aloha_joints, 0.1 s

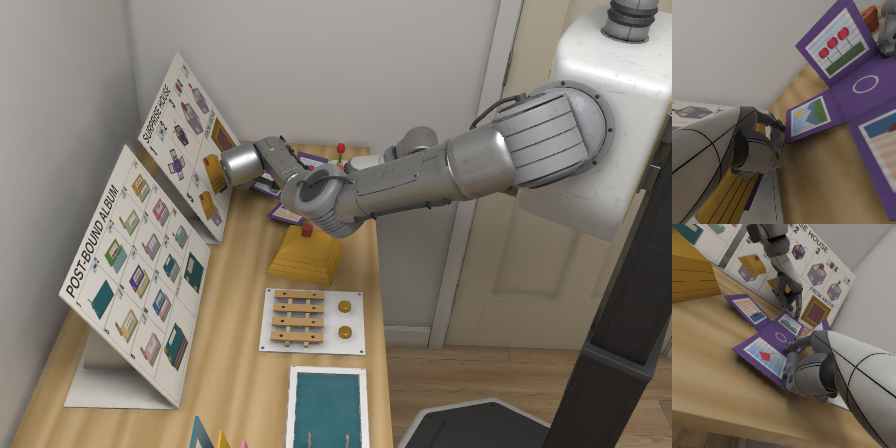R joints 1 18 -29 103 1 -47 20, 568 -169 -7, 21 7 -97, 93 28 22, 0, tips 27 86 101, 32 120 130, 6 42 75, -11 41 63. L joints 51 9 -50 46 62 -30 -36, 789 -14 9, 27 -6 -96, -47 86 -19, 0, tips 27 -85 102, 31 -118 131, 5 -43 70, -11 -41 64. Torso joints 832. Base. Camera -61 1054 975, 38 -70 -61, -85 -52 6
[0.896, 0.165, -0.876, 0.811, 1.075, -0.524, -0.622, 0.00, 0.027, -0.085, 0.102, 0.031, -0.118, 0.131, 0.005, -0.043, 0.070, -0.011, -0.041, 0.064, 0.023, 0.307, -0.504, 1.801, 0.011, -0.826, 0.354, 0.00, 0.027, 0.086, 0.101, 0.032, 0.120, 0.130, 0.006, 0.042, 0.075, -0.011, 0.041, 0.063, 0.832, 0.000, 0.000, 0.000]

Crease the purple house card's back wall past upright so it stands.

[0.883, 0.162, -0.880, 0.818, 1.057, -0.516, -0.613, 0.00, 0.027, -0.085, 0.102, 0.031, -0.117, 0.131, 0.006, -0.043, 0.069, -0.011, -0.041, 0.064, 0.028, 0.306, -0.506, 1.796, 0.013, -0.839, 0.354, 0.00, 0.027, 0.085, 0.102, 0.031, 0.115, 0.132, 0.006, 0.042, 0.072, -0.011, 0.041, 0.063, 0.832, 0.000, 0.000, 0.000]
